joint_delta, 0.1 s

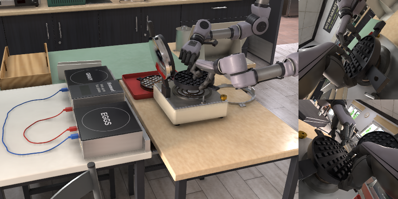R joints -1 3 89 -128 53 105, 478 -80 170, 32 18 -93, 54 77 33, 46, tips 14 2 124, 24 82 126, 5 43 75, -11 40 66, -27 37 60. L joints 4 1 78 -115 61 78, 484 40 168, 38 -32 -87, -20 89 -42, 33, tips 14 -10 124, 23 -74 126, 5 -44 74, -11 -40 66, -27 -37 59. Torso joints 635. Base. Camera 1010 1269 747, -22 -86 -45, -97 25 0

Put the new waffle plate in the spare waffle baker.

R499489500500494507485t513540494i500500500m500500500r500499500l500500501 L498492500503499504485t511462491i500500499m500500500r500500501l500500500 B500486507
